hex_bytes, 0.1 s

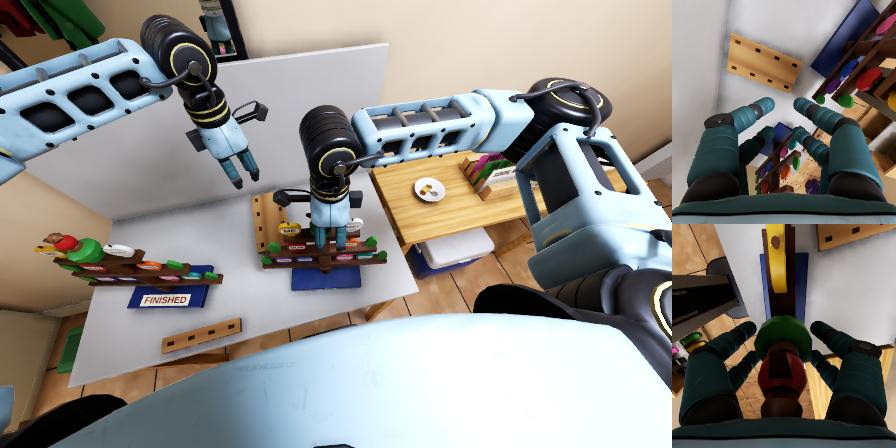R -12 410 219, -2 100 -1, -4 1 100, 55, tips 19 -36 131, 19 35 131, -19 36 131, -19 -36 131. L -199 361 329, 0 100 0, 59 0 -81, 19, tips 19 17 131, 19 -17 131, -19 -18 131, -19 17 131. Base. Head -14 60. Camera 661, 0 87 50, 100 0 0

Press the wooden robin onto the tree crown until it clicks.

8058027A88008008008108008008008008008008008008008008008007FF7F9803800800800D5C800800800800800800800800800800800800800800800800800
